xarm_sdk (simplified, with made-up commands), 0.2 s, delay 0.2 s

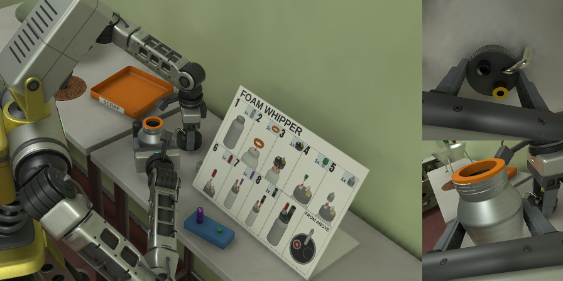R 351 100 107, 13 97 -19, 99 -13 0, 78. L 483 196 22, 0 0 -100, 20 98 0, 70. Base. Camera -15 -1306 1262, 28 74 -62, 95 -31 5
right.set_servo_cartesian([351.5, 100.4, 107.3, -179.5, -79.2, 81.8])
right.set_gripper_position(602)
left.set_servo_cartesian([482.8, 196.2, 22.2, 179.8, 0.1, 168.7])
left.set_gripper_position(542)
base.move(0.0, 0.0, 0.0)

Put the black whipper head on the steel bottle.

right.set_servo_cartesian([351.4, 100.6, 107.3, -179.0, -79.2, 81.4])
right.set_gripper_position(525)
left.set_servo_cartesian([477.6, 191.2, 62.5, 179.8, 0.2, 171.9])
left.set_gripper_position(480)
base.move(-0.2, -0.1, 0.0)
